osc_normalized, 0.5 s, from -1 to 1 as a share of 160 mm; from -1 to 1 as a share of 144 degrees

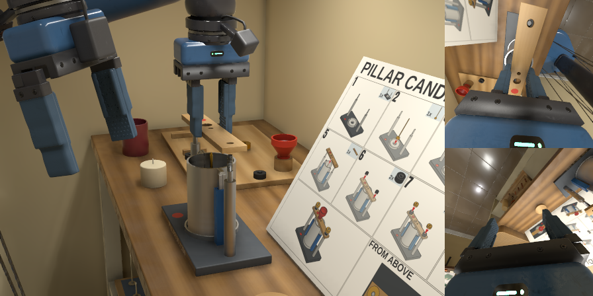R 342 -326 1082, 23 -10 -97, 49 87 3, 94. L 484 -91 1027, -1 3 -100, -98 -19 1, 33. Base. Camera 395 -861 1254, 13 94 -32, 99 -14 0

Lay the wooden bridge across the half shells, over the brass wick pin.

[0.000, 0.000, 0.000, 0.000, 0.000, 0.000, -1.00, 0.001, 0.001, -0.162, 0.005, 0.001, -0.002, 1.00, 0.000, 0.000, 0.000]
